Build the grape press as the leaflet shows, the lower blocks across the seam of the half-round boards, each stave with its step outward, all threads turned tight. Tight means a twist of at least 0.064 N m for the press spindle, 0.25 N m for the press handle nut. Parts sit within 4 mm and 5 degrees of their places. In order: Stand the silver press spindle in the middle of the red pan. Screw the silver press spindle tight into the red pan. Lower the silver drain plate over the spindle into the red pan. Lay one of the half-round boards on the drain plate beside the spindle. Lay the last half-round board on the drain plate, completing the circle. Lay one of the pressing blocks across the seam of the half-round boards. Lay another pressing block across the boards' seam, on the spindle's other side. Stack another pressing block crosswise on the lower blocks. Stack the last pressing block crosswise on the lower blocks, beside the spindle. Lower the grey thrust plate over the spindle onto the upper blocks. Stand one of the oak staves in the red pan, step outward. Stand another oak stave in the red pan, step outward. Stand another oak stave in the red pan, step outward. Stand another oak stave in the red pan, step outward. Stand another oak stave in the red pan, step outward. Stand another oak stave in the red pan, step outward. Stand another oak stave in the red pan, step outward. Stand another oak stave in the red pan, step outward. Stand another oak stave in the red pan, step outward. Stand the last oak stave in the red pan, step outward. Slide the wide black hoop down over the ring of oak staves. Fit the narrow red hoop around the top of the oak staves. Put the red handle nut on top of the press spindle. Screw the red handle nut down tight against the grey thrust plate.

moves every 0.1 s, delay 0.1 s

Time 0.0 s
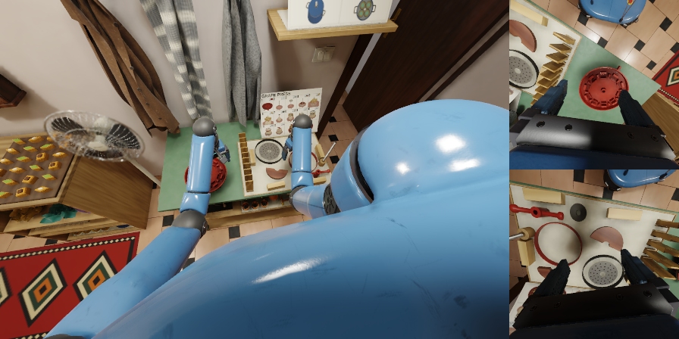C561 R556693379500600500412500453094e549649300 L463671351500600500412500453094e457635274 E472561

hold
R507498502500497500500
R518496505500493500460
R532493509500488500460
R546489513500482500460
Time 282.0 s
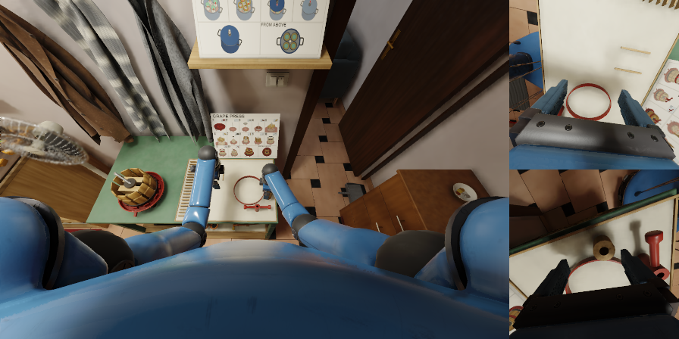C561 R523737345500600500484500401094e549649276 L459708349500600500502500600093e454652269 E500561

L525547509501508500500
L522544508501507500500
L518540507501506499500
L512531505501504499500
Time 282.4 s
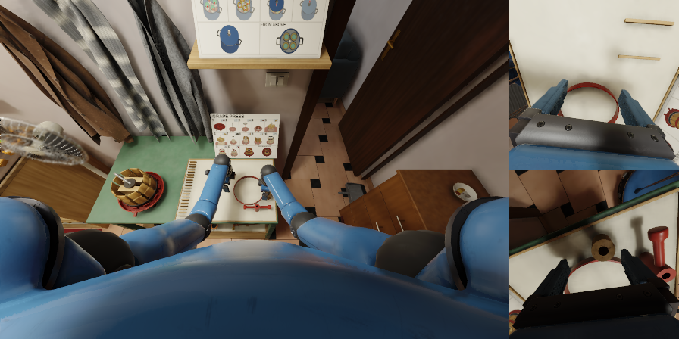C561 R522739345500600500482500402094e548648276 L468727352500600500513500599093e457649277 E500561

L506520503
L502509501500501500500
hold
hold
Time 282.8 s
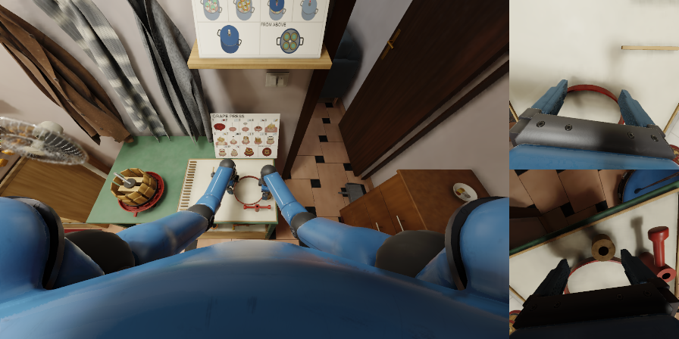C561 R522739345500600500482500402094e548648276 L473739354500600500518500598093e459646283 E500561

hold
L500500500
hold
hold
R499500500
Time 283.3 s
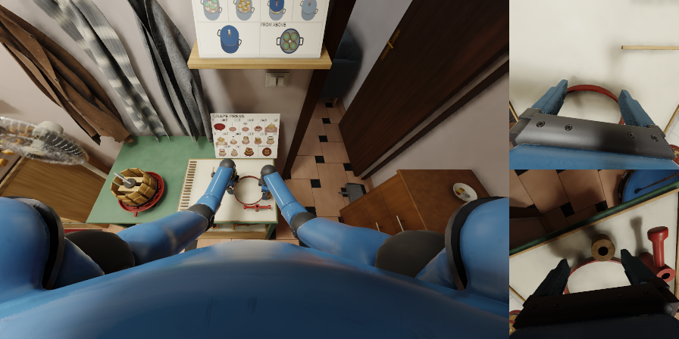C561 R522739345500600500482500402094e548648276 L473739354500600500518500598093e459646283 E500561

hold
hold
hold
R499507500 L498507499
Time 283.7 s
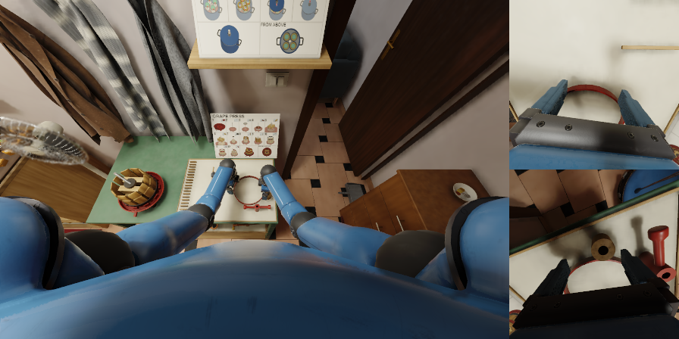C561 R522739345500600500482500402094e548648277 L473739354500600500518500598093e459646283 E500561

R498515499 L497514499
R498517500501500501500 L497516500
R498514501 L499514500
R498508500 L502508500
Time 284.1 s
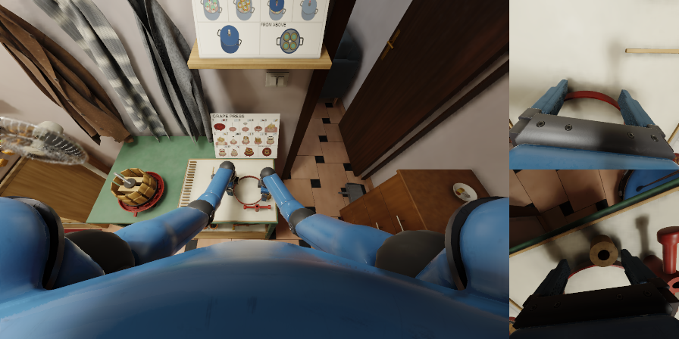C561 R521744345500600500482500402094e546647279 L472744354500600500518500598093e459645286 E500561

R497502500 L504502499
R495499501 L505499499
R495499500 L505499498
R496500500 L503500499
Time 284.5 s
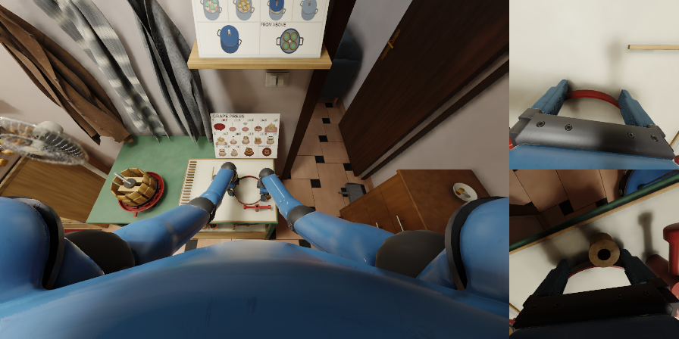C561 R520747345500600500482500402094e545646282 L473746354500600500518500598093e460644288 E500561

R496500501500500500500 L504500499
R496500502500500501494 L504500499500500500494
hold
hold
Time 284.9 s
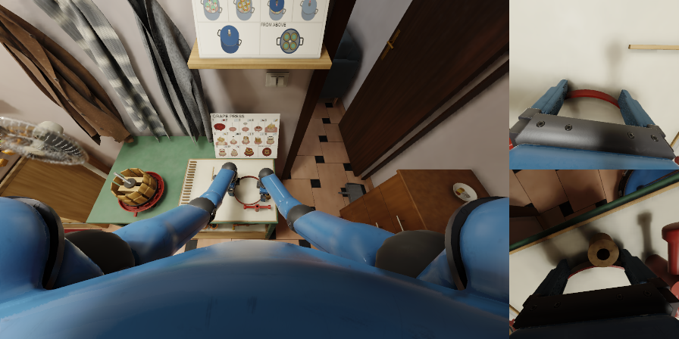C561 R520747345501600500482500402094e545646282 L473746354499600501517500598094e460644288 E500561

hold
hold
R494499502
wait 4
R494493502 L505494500
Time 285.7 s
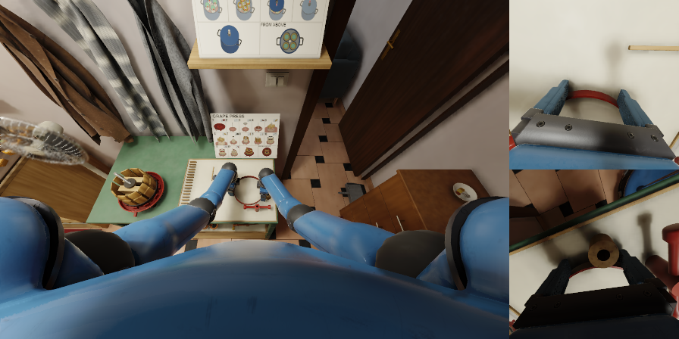C561 R520747345501600500482500402090e545646282 L473746354499600501517499598090e460644288 E500561

R494487502 L505488500
R494483502 L505484499
R494480501 L504482498
R491474500502499501500 L501476497501500498500
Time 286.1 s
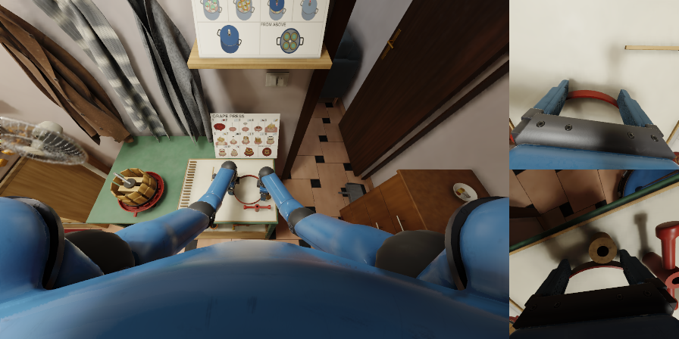C561 R520744345501600499482500402090e546647279 L473743353498600501518500598090e460646284 E500561

R487469500504499501500 L497470497503500498500
R484466500505500501500 L494467496503500497500
R483465499505500501500 L493466496503500497500
R483464499505499501500 L494466496504500498500
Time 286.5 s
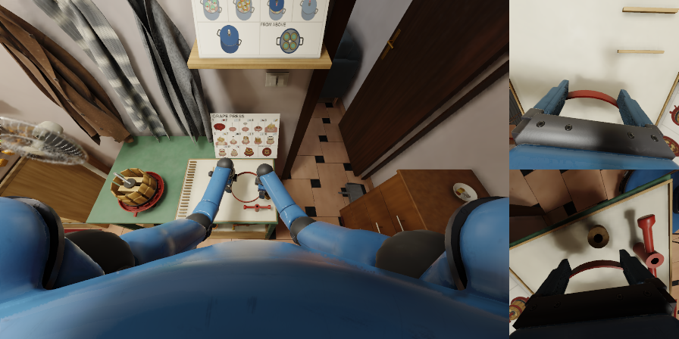C561 R518733344502600503482503402089e547650272 L471732353499600504518496598089e457650274 E500561

R483464500505499501500 L494467496504500498500
R483464500505499501500 L494466497504500498500
R483465499505500501500 L494466496504501498500
R483464499505499501500 L493466496504501497500
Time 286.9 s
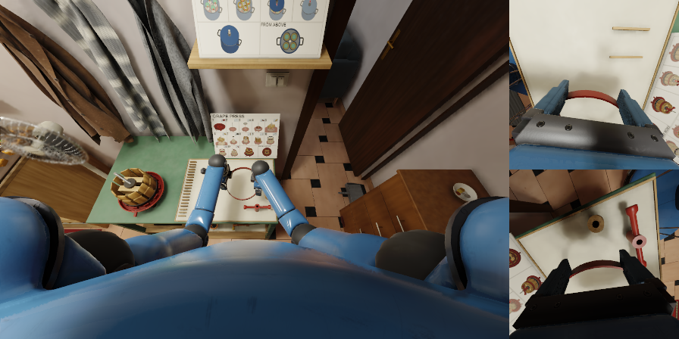C561 R513716343503599510482511402089e548651267 L465716352500599511517489598089e454652266 E500561

R483464499505499501500 L493466496503500497500
R483464499505499501500 L493466496503500498500
R483464499505499501500 L494466496504501498500
R483464499505499501500 L494466496504501498500
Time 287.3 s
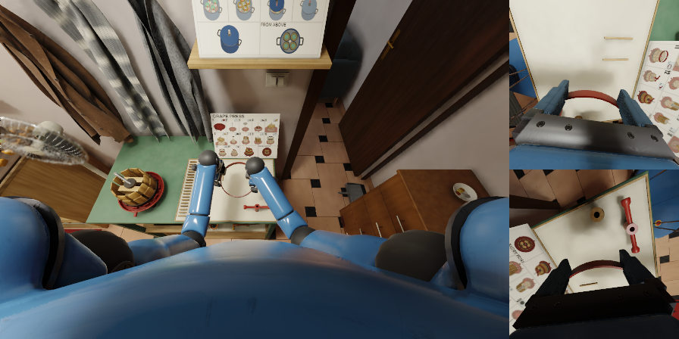C561 R508701342504598517482517403089e547652265 L460701351501598518517482597089e453653261 E500561

R483464499505499501500 L494466496504501497500
R483464498505499501500 L494466496504501497500
R483464498505499501500 L494466496504501498500
R483464499504499501500 L494466496503501498500
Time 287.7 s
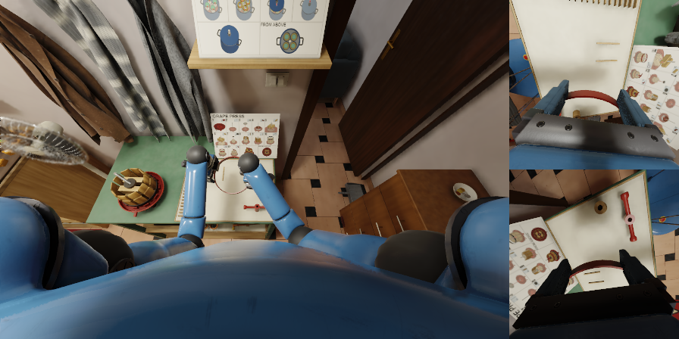C561 R503688341505597523483523404089e545651265 L456688350503597524517476596089e452654259 E500561

R483465499504499501500 L494467496503501498500
R485470499504499501500 L496472496503501498500
R488477499504499501500 L498479497502501498500
R491486500 L501488497501501498500
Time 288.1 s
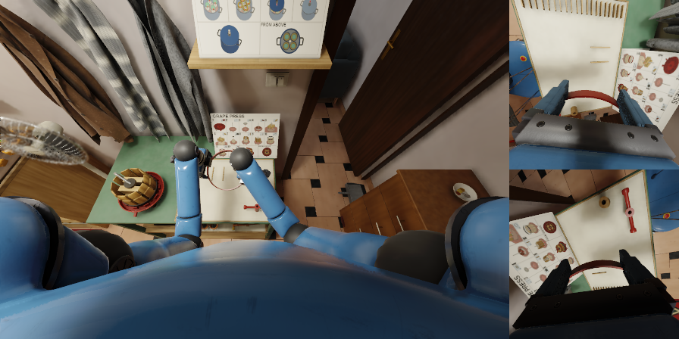C561 R498673340507595529483530406089e541650267 L450672349503595530516470594089e451654260 E500561

hold
hold
hold
B500501500
B500505500
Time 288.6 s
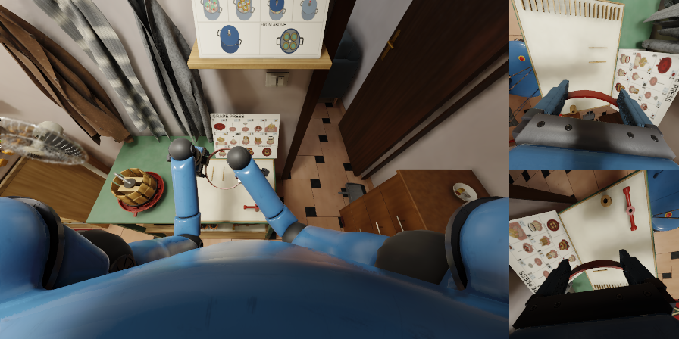C561 R497670340507595530483531406089e540650268 L449670348504595531516469594089e451653261 E500561

B500511500
B500516500
B500521500
B500527500
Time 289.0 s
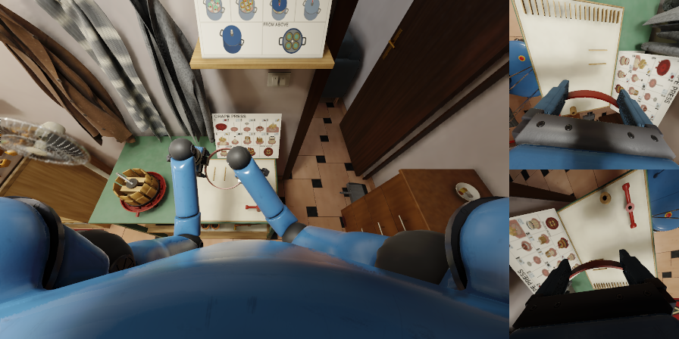C561 R496670340507595530483531406089e538650268 L449669348503595531516469594089e449653261 E500561

B500532500
B500536500
B500540499
B500544499
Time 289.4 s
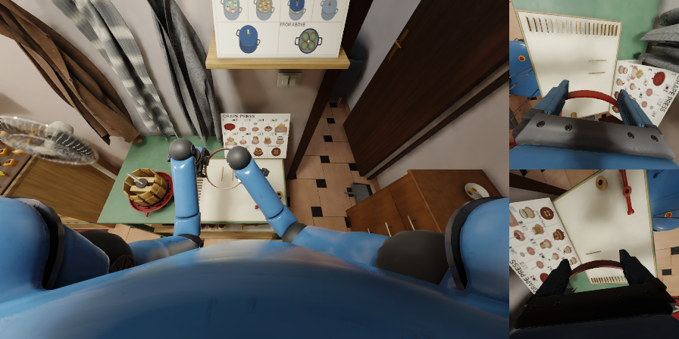C561 R497670340507595530483531406089e539650268 L449670348503595531516469594089e450653261 E500561

B499547500
B499550500
B500552500
B500554500
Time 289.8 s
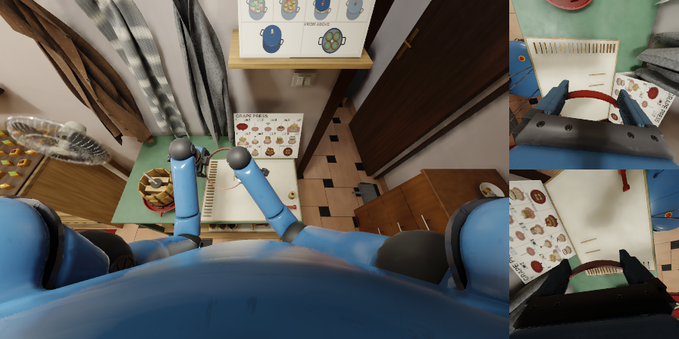C561 R497670340507595530483531406089e539650268 L449670348503595531516469594089e450653260 E500561

B500557499
B500558499
B500558500
B500557500
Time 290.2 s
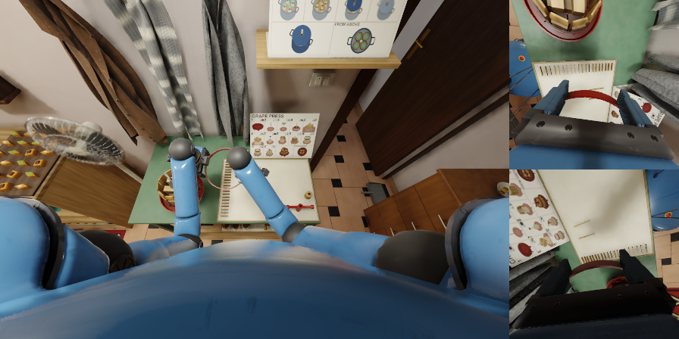C561 R497670340507595530483531406089e539650268 L449670348503595531516469594089e450653261 E500561

R495497500 B500557500
B499556499
B499555499
B500552500
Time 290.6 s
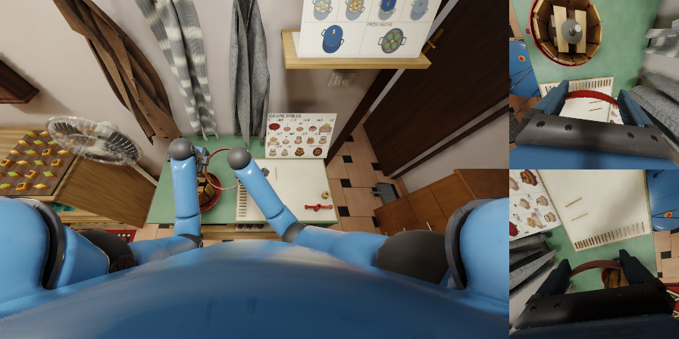C561 R497670340507595530483531406089e540650268 L449670348504595531516469594089e451653260 E500561

B500549500
B500546500
B500543500
B500539500
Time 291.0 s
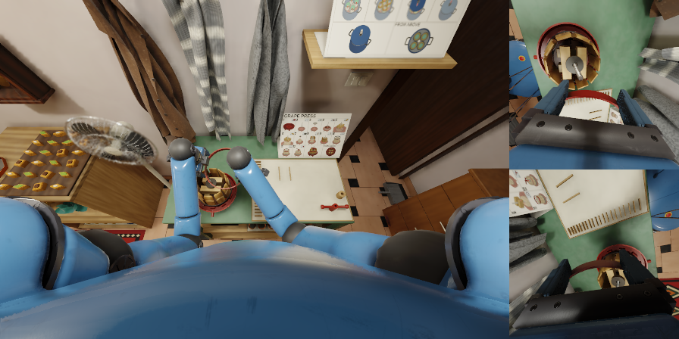C561 R497670340507595530483531406089e538650268 L449670348504595531516469594089e449653261 E500561

B500535499
B500531499
B500526500
B500521500
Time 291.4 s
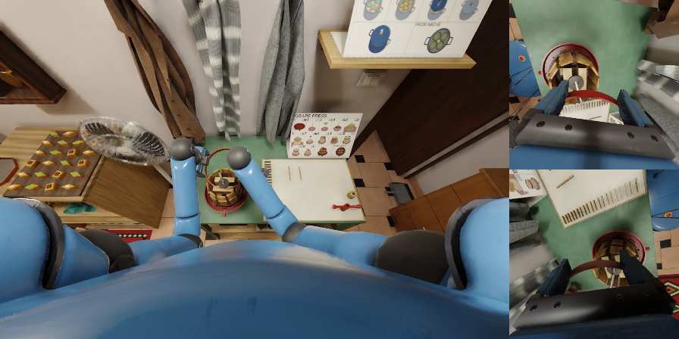C561 R497670340507595530483531406089e540650268 L449670348504595531516469594089e451653261 E500561

B500515500
B500510500
hold
hold
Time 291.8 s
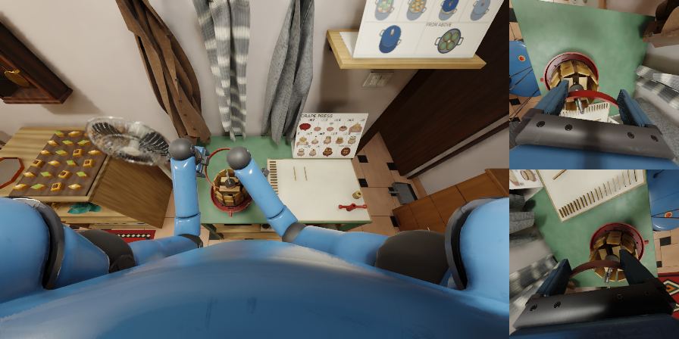C561 R497670340507595530483531406089e541650268 L450670348504595531516469594089e452653261 E500561

hold
hold
hold
hold
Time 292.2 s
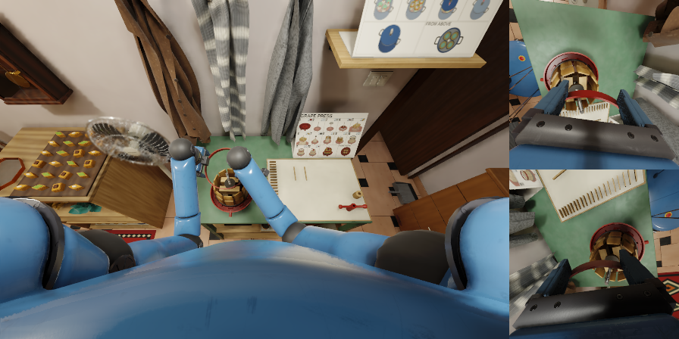C561 R497670340507595530483531406089e539650268 L449670348503595531516469594089e450653261 E500561

hold
hold
hold
R495503499499500502500 L506506498499502498500
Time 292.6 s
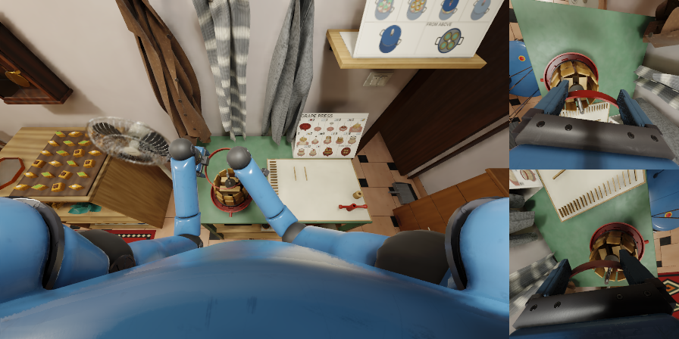C561 R497670340507595530483531406089e540650268 L449670348504595531516469594089e451653261 E500561

R494510498498500502500 L505514497497502498500
R494518500495499502500 L505521497494501499500
R494523501492499503500 L505525498491501499500
R495525502491500503500 L505527499490501500500
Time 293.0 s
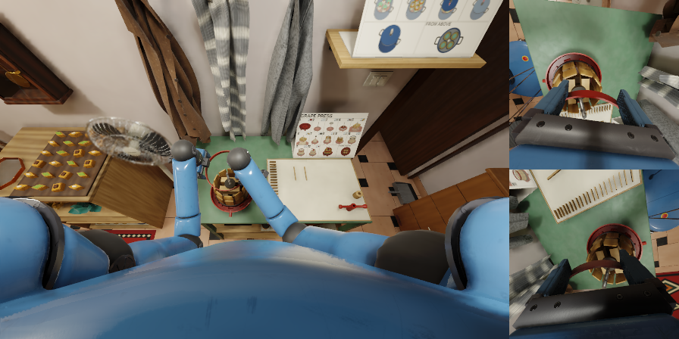C561 R497675340507596526483527405089e540650268 L449675348504596527516473595089e451654261 E500561

R495526502491500503500 L505528500490501500500
R495526502492500504500 L506527500490501500500
R495526501492500504500 L506527499491501500500
R495525501492499504500 L506527498491501500500
